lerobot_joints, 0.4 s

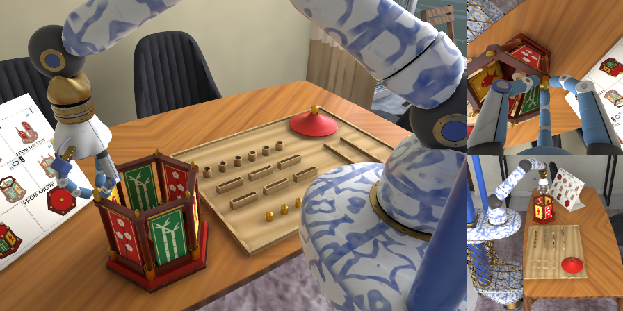R joints -31 49 34 78 -29 61 40, 405 439 948, 1 1 -100, 86 51 1, 20, tips 0 -19 145, 15 8 145, -16 9 144. Torso joints 563. Base. Camera -162 483 1366, 71 -42 -57, -52 -86 -1
{"j1.pos": -31.4, "j2.pos": 49.5, "j3.pos": 34.2, "j4.pos": 77.7, "j5.pos": -29.2, "j6.pos": 61.0, "j7.pos": 39.6, "grip.pos": 14, "thumb_x.pos": 0.0, "thumb_y.pos": -19.2, "thumb_z.pos": 144.8, "index_x.pos": 15.0, "index_y.pos": 8.5, "index_z.pos": 144.6, "middle_x.pos": -15.6, "middle_y.pos": 8.7, "middle_z.pos": 144.3, "t1.pos": 563.4, "forward.pos": 0.0, "left.pos": 0.0, "turn_left.pos": 0.0}

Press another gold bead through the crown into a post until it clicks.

{"j1.pos": -26.7, "j2.pos": 41.5, "j3.pos": 36.0, "j4.pos": 85.4, "j5.pos": -26.3, "j6.pos": 61.2, "j7.pos": 38.0, "grip.pos": 22, "thumb_x.pos": 0.0, "thumb_y.pos": -23.1, "thumb_z.pos": 146.2, "index_x.pos": 19.8, "index_y.pos": 11.7, "index_z.pos": 145.9, "middle_x.pos": -20.3, "middle_y.pos": 11.7, "middle_z.pos": 145.9, "t1.pos": 563.5, "forward.pos": 0.0, "left.pos": -0.1, "turn_left.pos": 0.0}
